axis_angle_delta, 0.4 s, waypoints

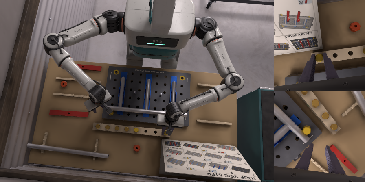R 472 -287 920, 11 -14 -98, 61 -77 18, 39. L 571 96 885, 34 0 -94, -1 -100 0, 24. Base. Camera 649 -53 2110, -24 -3 -97, -8 100 -1

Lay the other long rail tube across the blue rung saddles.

right position: 10.5 -6.1 0.4; rotation: -0.18 -0.24 0.95 25.1
left position: 0.0 0.0 0.1; rotation: -0.68 0.74 0.02 0.1; gripper: 0.0
base: 0.0 0.0 0.0
